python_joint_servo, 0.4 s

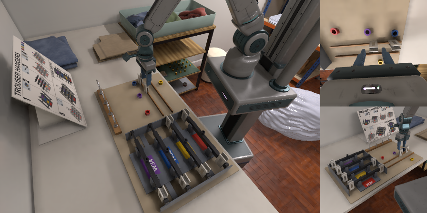R joints 0 33 -5 114 5 33 -26, 519 -33 95, 0 0 -100, 30 -96 0, 48. Torso joints 522. Base. Camera 602 630 647, -16 -64 -75, -98 20 4
arm.servo_j([0.005, 0.573, -0.082, 1.993, 0.084, 0.580, -0.445])
arm.gripper.move(0.048)
torso.move(0.522)
base.move(0.000, 0.000, 0.000)

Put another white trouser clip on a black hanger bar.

arm.servo_j([0.011, 0.618, -0.075, 1.996, 0.089, 0.531, -0.449])
